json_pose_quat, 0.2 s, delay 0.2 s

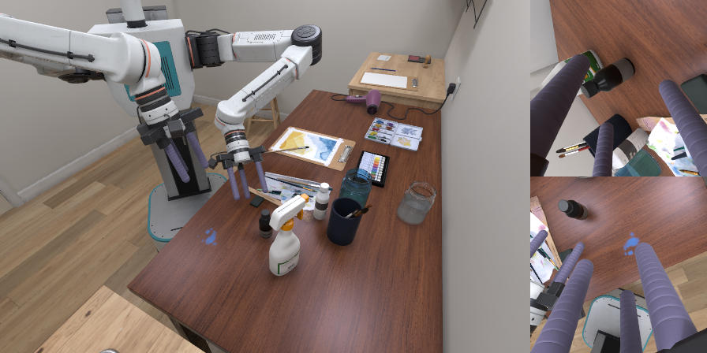R 669 92 245, 26 23 -94, 88 -45 13, 50. L 635 232 92, 75 1 -66, -66 -1 -75, 80. Camera 1165 123 614, -73 22 -65, 30 95 -2
{"right": {"position": [0.669, 0.092, 0.245], "rotation": [0.029, -0.835, -0.522, -0.173], "gripper": 0.050}, "left": {"position": [0.635, 0.232, 0.092], "rotation": [0.296, -0.650, 0.637, -0.291], "gripper": 0.080}}

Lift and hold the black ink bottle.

{"right": {"position": [0.670, 0.092, 0.244], "rotation": [0.078, -0.953, -0.250, -0.154]}, "left": {"position": [0.661, 0.246, 0.073], "gripper": 0.068}}
